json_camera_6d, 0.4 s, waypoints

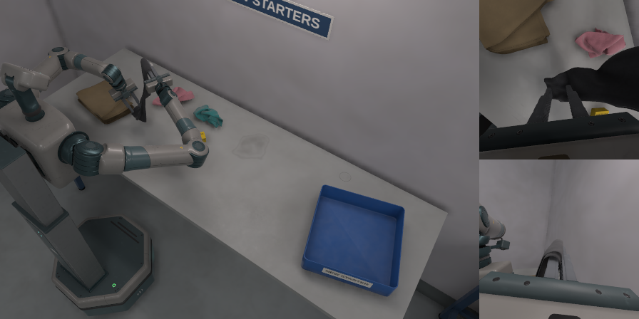R -466 -477 1911, -51 -75 41, 85 -40 34, 4. L -548 -275 2005, 21 50 84, 83 -54 12, 37. Base. Camera 1565, 2 -63 -78
{"right": {"position": [-0.466, -0.477, 1.911], "rotation": [0.091, -0.527, -0.845, 0.854, -0.395, 0.339], "gripper": 0.004}, "left": {"position": [-0.548, -0.275, 2.005], "rotation": [-0.519, -0.673, 0.528, 0.830, -0.545, 0.121], "gripper": 0.037}, "base": [0.000, 0.000, 0.000]}

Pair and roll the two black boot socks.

{"right": {"position": [-0.466, -0.477, 1.911], "rotation": [0.092, -0.528, -0.844, 0.853, -0.395, 0.341], "gripper": 0.000}, "left": {"position": [-0.548, -0.275, 2.005], "rotation": [-0.519, -0.673, 0.528, 0.829, -0.546, 0.120], "gripper": 0.060}, "base": [0.000, 0.000, 0.000]}
